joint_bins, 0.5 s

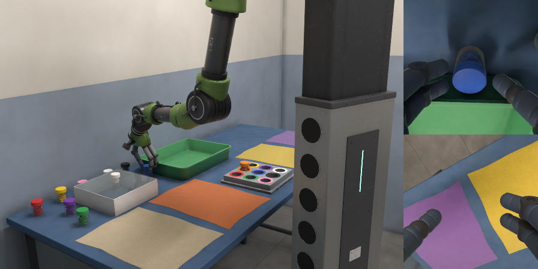R joints 37 -2 118 -31 -90 -134, 359 -499 228, 0 1 -100, 0 100 1, 60, tips 0 -39 145, 12 38 146, -12 38 146. L joints 10 8 77 5 -44 -170, 583 271 56, 6 -20 -98, 95 31 0, 45, tips 0 32 145, 12 -30 147, -12 -30 147. Torso joints 745. Base. Camera -779 835 555, 83 -50 -26, -52 -85 -3

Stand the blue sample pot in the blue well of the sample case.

128 128 128 128 128 128 122 128 128 128 128 128 128 128 128 128 128 128 126 128 130 128 72 128 124 128 128 132 128 128 132 128 128 128 128 128
